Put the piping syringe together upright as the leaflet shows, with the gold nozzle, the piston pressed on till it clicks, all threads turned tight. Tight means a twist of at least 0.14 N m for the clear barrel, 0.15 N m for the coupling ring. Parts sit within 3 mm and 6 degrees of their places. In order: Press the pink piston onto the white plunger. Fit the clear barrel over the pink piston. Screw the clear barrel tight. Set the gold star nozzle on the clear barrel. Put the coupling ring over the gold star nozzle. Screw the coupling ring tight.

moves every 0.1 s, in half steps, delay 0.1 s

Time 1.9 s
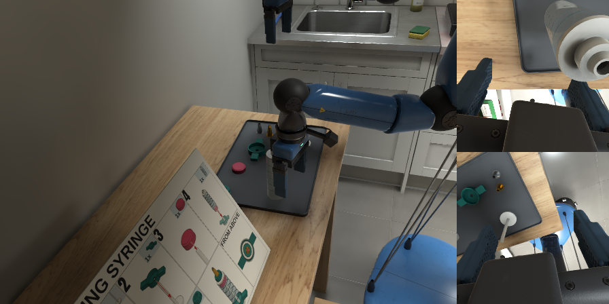C535 R530601537500600500554500584094e605568526 L524653426500600500554500584094e603608424

hold
L503500482500494500500
L506500454500486500500
L509500428500480500500
L510500408500474500500
L510498412500474500500
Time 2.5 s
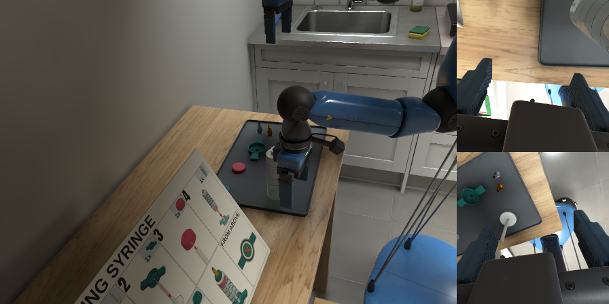C535 R530602537500600500554500584094e605568526 L526653414500600500544500590094e604608423

L509498432500480500500
L506500460498488500500
hold
hold
L500498500500500500500
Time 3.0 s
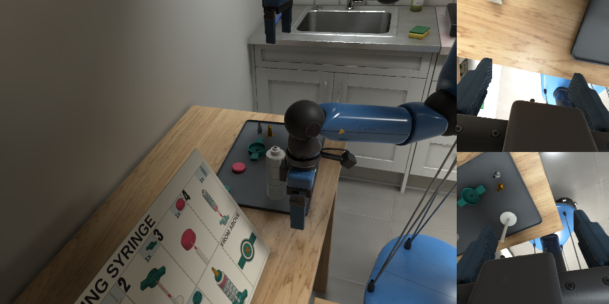C535 R530601537500600500554500584094e605568526 L527653402500600500532500595094e604608420

hold
hold
L500500500
B501501501
B504509507
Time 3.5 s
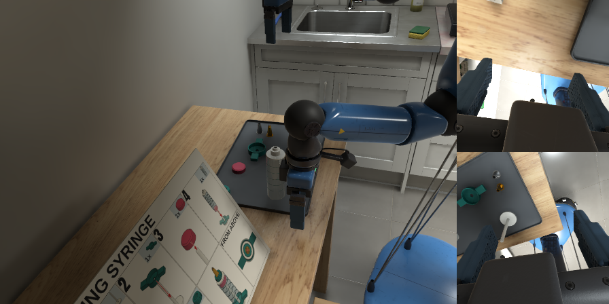C535 R530601537500600500554500584094e605568526 L527653401500600500532500595094e604608420

B510521516
B516535526
B520545533
B522552538
B523553539
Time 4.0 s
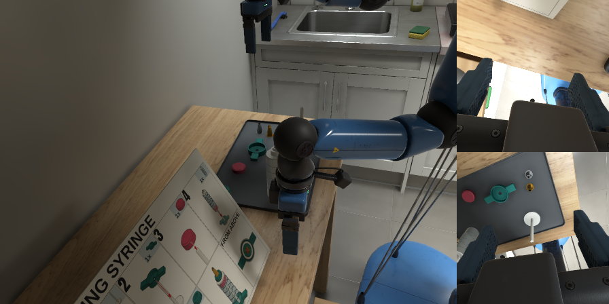C535 R509601515500600499547501588094e588568513 L518652380500600500523500597094e594608407

B521549537
B517540531
B512528522
B506514512
hold
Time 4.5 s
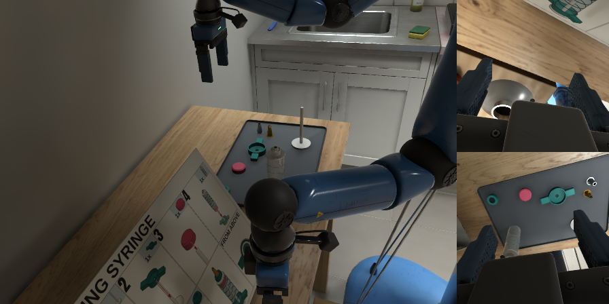C535 R482602480501600501536499593094e560568486 L507654347500600501512499599094e580608382

hold
hold
hold
hold
hold
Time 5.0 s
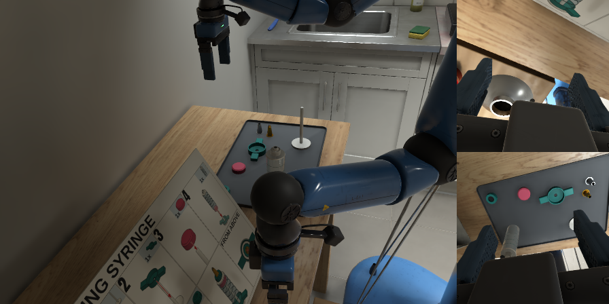C535 R484601482500600500536500593094e559568486 L509653349500600500512500599094e580608382

hold
hold
hold
hold
R510524509493480502460 L499472512500500500466
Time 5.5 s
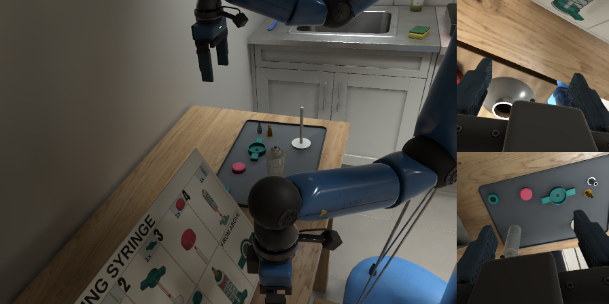C535 R483601481500600500536500593094e559568485 L508653348500600500512500599094e579608381

R519552513486460507460 L496446526
R531574522481444510460 L491440553499498504500
R536586528479432511460 L487448583498498510500
R540592531478428515463 L487460602498498510500
R542590531478428521500 L487472608499498510500
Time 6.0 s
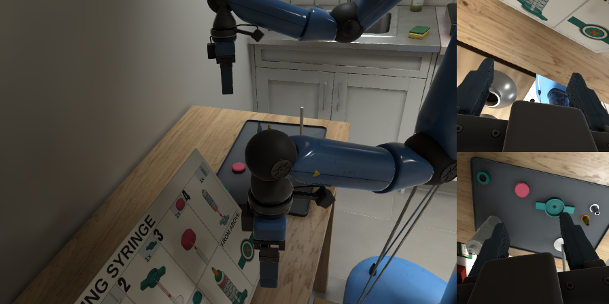C535 R490619486496599483489516598056e568580492 L506640362495600498510502599083e580608384

R542590529479428526500 L485480610501500511500
R539588526479430528500 L483484609504500507500
R539590526480432530500 L483484609506500508500
R539590526481432534500 L483484609506498508500
R539588526482434539500 L483484609507498506500
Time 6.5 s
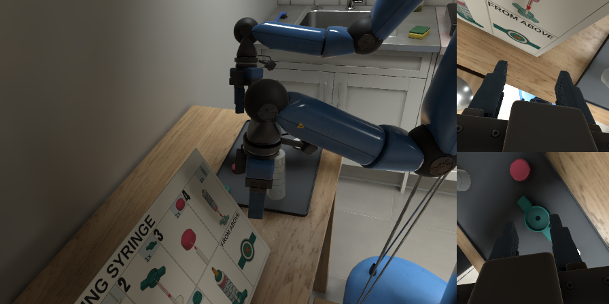C535 R501644494491591459426521564040e583593500 L502635392487599500509501600060e582608390

R536584528484438539500 L484482612507500504500
R531568524489452534500 L486484614506500501500
R520546518494466525500 L484484612506500501500
R511524507497482514500 L485484610506500500500
L485484610507498498500
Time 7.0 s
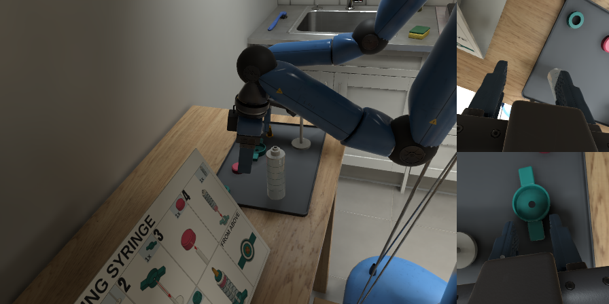C535 R509663500487581443403501523040e590596506 L497630423485599504509497600060e576607396

L485484608505498497500
R500498500 L487484608503500497500
L488488611500500492500
L489498609499498489500
L490528596495498486500
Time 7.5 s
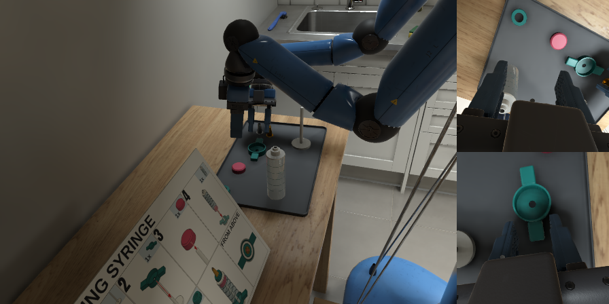C535 R509663500487581443403500522040e590596506 L494627453490599506507495600060e563601409

L492558579491498485500
L495584550493500488500
L498602524498500493500
L500610506500498498500
L500606498
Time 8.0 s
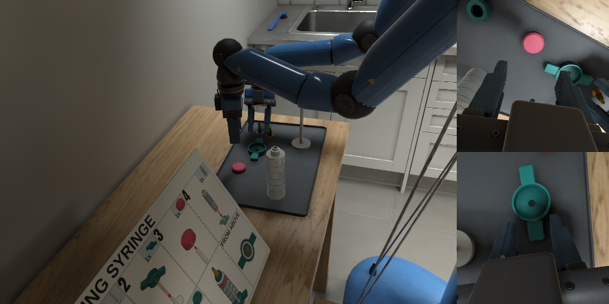C535 R509663500487581443403500522040e590596506 L492647469500600500505500600060e556594421

L501588496
L499562496
L499532498
L500510498500500500500
L500502498
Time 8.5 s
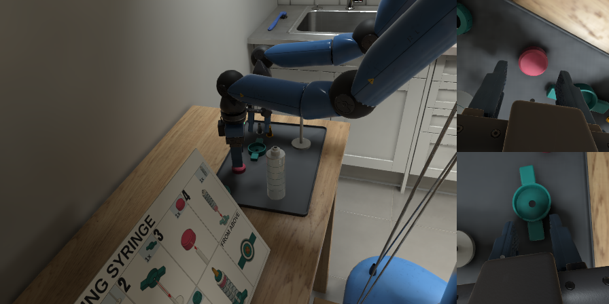C535 R509663500487581443403500522040e590596506 L492664469500600500505500600060e555593421

hold
hold
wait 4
R500522498 L500522500
R500544498 L498544501
R500544500 L498544501
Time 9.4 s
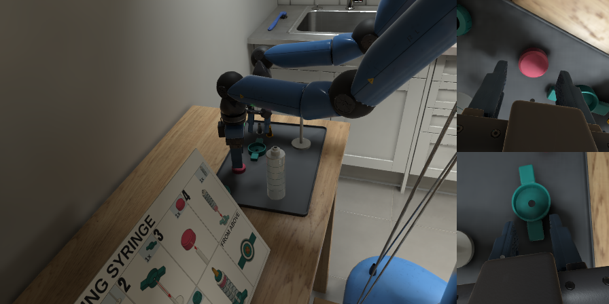C535 R509665500487581443403500522040e589595507 L492667469500600500505500600060e555593421

R500534502 L498532501
R500518500 L500518500
hold
hold
hold
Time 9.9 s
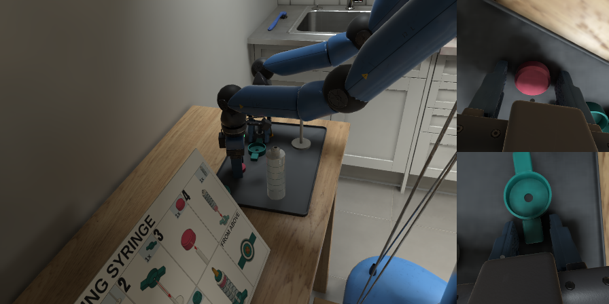C535 R509672500487581443403500522040e586593508 L492674469500600500505500600060e553591423

hold
hold
R500500502500502500460
hold
R500498500500500500500
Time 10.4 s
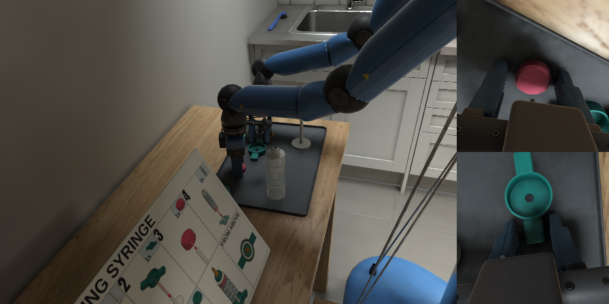C535 R509672500487581443403500523040e586593508 L492674469500600500505500600060e553591423

R500498498
hold
hold
R500482500
R501452502
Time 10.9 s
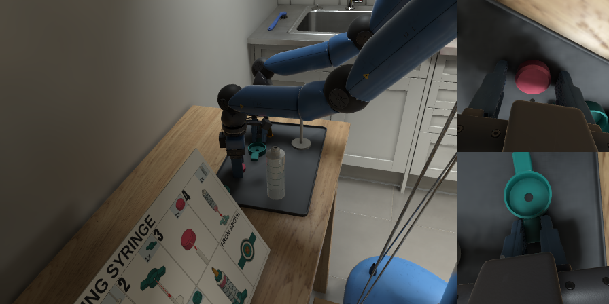C535 R509672499487581444403500523021e586593508 L492674469500600500505500600060e553591423

R508422508500502500500
R518400517500504500500
R534398529500508500500
R551410544498512500500
R565424552498516500500
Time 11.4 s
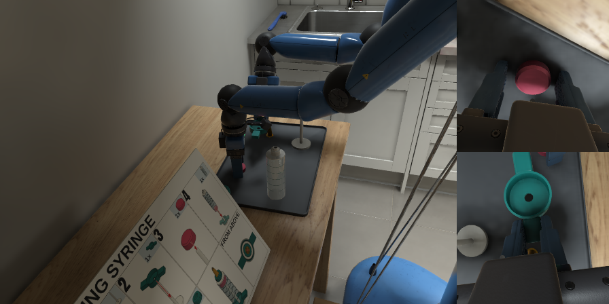C535 R513651503484582445404499527021e596599506 L492674469500600500505500600060e553591423

R577436553500520498500
R587442539500520500500
R594442520500520502500
R598452502499522504500
R604468489497522505500
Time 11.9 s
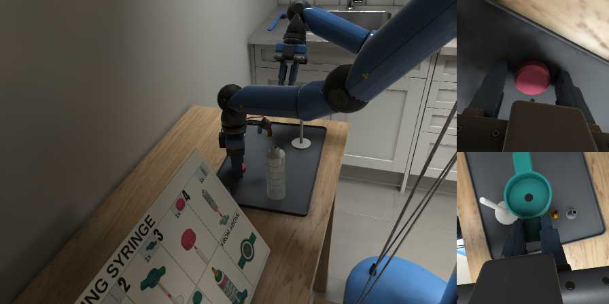C535 R534633515474582449410498544021e615606503 L492674469500600500505500600060e553591423

R584496484498516501500
R550528490497506495500
R519538497498500493500
R504522501
hold
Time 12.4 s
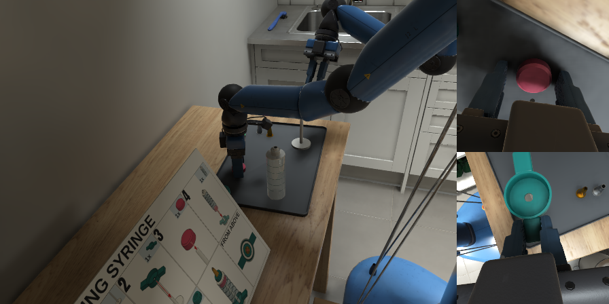C535 R553633512468581451416499554021e631609494 L492674469500600500505500600060e553591423

R500500500
hold
hold
hold
hold
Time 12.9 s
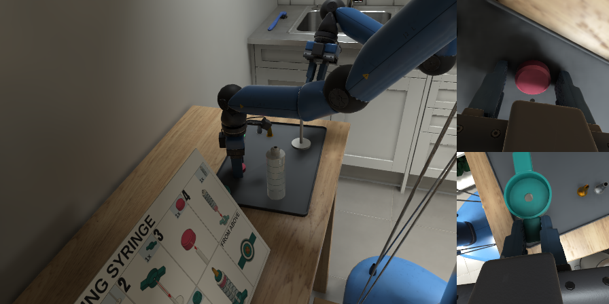C535 R552634512469581451416500554021e631609493 L492674469500600500505500600060e553591423

R500498500
hold
hold
hold
R490506481
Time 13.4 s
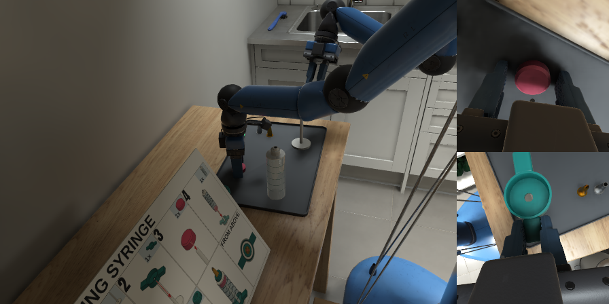C535 R552634512469581451416500554021e631609493 L492674469500600500505500600060e553591423

R479510462
R476510457
R480510464
R489512479
R498512493
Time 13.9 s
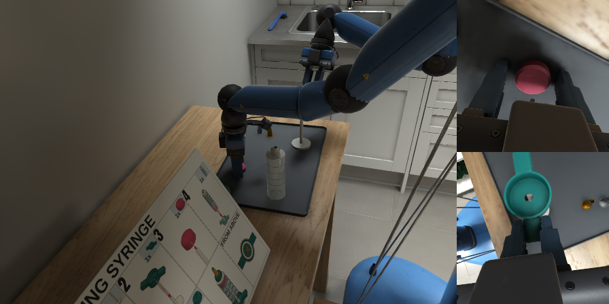C535 R548637504469582451416500554021e632609492 L492674469500600500505500600060e553591423

R500514500
R502514500
hold
hold
hold
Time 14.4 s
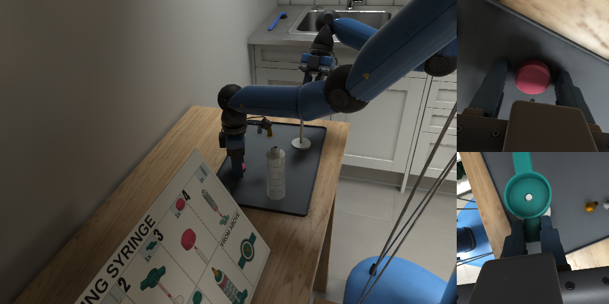C535 R548640503469581451416500554021e633609492 L492674469500600500505500600060e553591423

R500500500
L500500500500500500460
L500500500500500500460
L500498500500500500460
hold
hold
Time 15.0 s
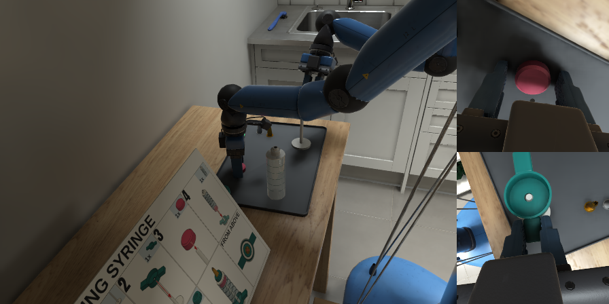C535 R547640503469581451416500554021e633609492 L492674469500600500505500600056e553591423

L502500500500500500460
L502500500500500500490
L500500500500500500490
R500502500 L500496500500500500490
R500524500 L500472500
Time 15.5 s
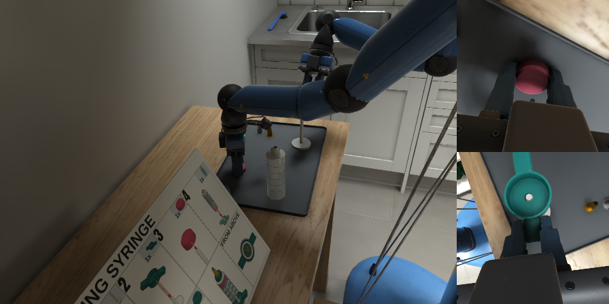C535 R547640503469581451416500554021e633609492 L492674469500600500505500600040e553591423

R500550500 L500442500
R502576499 L504418501500498500500
R502592499 L511402505500496500500
R502594500 L528402513498492500500
R502582500 L542410521498488500500
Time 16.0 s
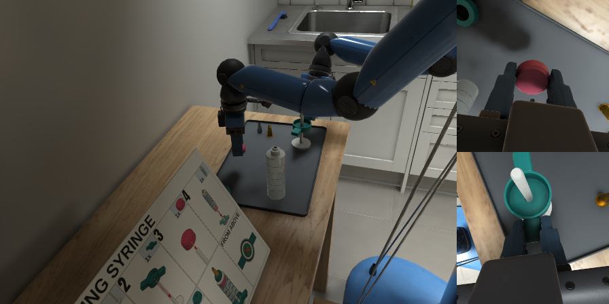C535 R547659503469581451416500554021e634609491 L494654470499600501503499600040e557594420

R500558500 L562428532500482498500
R500536500 L578446540500476498500
L589464547499474498500
R502502500 L593478548498472500500
L595482549500472500500
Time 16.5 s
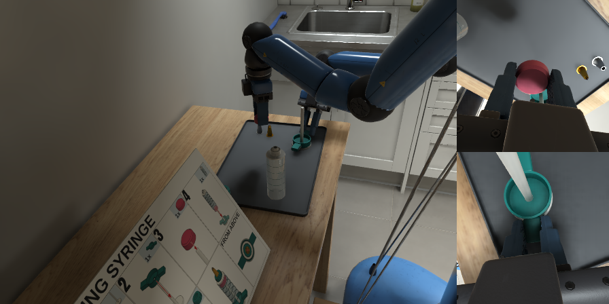C535 R547670503469581451416500554021e633609491 L513639480500600500483500598040e565597422

L593486548500472498500
L591490548500472498500
L587494547500474500500
L569506536500480500500
L544516523500486498500
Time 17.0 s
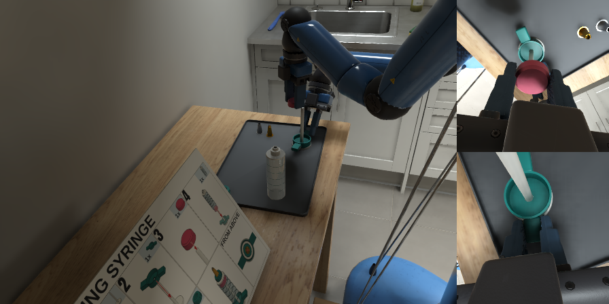C535 R547670503469581451416500554021e633609491 L538636493499600500458500591040e575599426

L520512509
L505504503
L500500500502500500500
hold
hold
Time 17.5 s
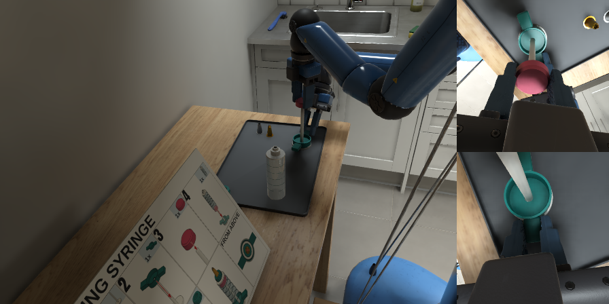C535 R548670503469581451416500554021e633609491 L542638495500600500454500589040e577599426

hold
hold
R498502500
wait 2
L500506500
L500512500
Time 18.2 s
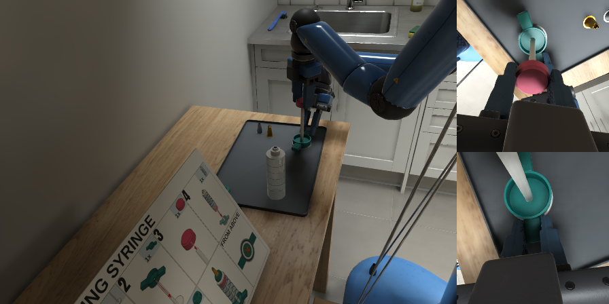C535 R548670503469581451416500554021e633609491 L542638495500600500454500589040e577600426

L500514498
L500516500
L500518500
L500516500
R498502500 L500516500
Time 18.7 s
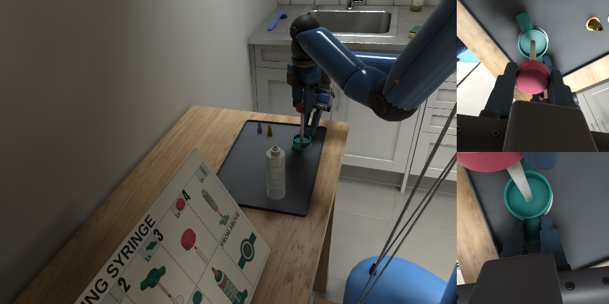C535 R548670503469581451416500554021e633609491 L542642495500600500454500589040e578600425

L500522500
R498502501 L500528500
L500534500
hold
L500532498
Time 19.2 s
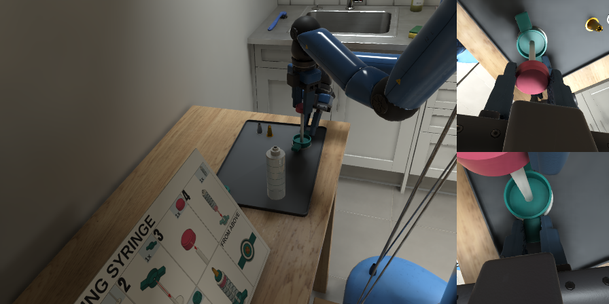C535 R548670503468581451416499554021e633609491 L542643495499600501454499589040e578600426

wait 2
L500510498
L500494498
L500490500
hold
R500502500502502499500
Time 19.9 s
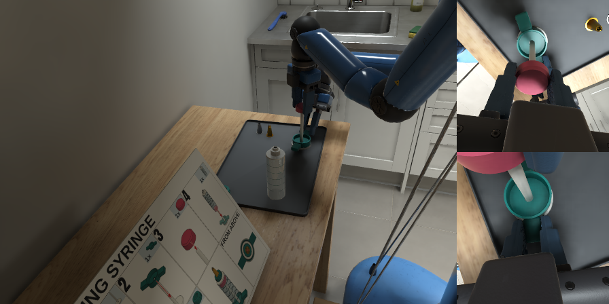C535 R547670503469581450415500553021e633610491 L542643495499600501454499589040e578600425

L503490497
hold
hold
hold
L500494500499500498528
